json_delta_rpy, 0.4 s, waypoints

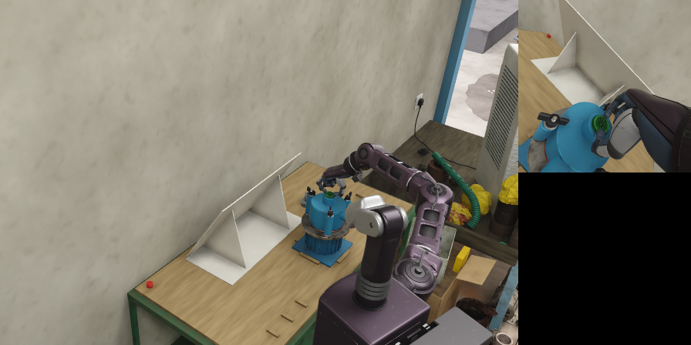R 569 -407 227, 2 3 -100, 90 44 3, 13, tips 14 21 91, 14 56 92, 6 37 54, -8 35 48, -18 34 44. Base. Camera -433 675 1238, 66 -52 -54, -60 -80 5

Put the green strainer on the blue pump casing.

{"arm": {"position": {"x": 0.0, "y": 0.1, "z": -2.9}, "rotation": {"roll": -0.1, "pitch": 0.0, "yaw": 0.0}, "thumb": {"thumb_x": -0.2, "thumb_y": -1.0, "thumb_z": 0.1}, "index": {"index_x": 0.0, "index_y": 1.0, "index_z": 0.0}, "middle": {"middle_x": 0.0, "middle_y": 0.0, "middle_z": -0.1}, "ring": {"ring_x": -0.1, "ring_y": -0.8, "ring_z": 0.7}, "little": {"little_x": 0.2, "little_y": 0.0, "little_z": 0.0}}, "base": {"forward": -0.1, "left": -0.1, "turn_left": 0.0}}
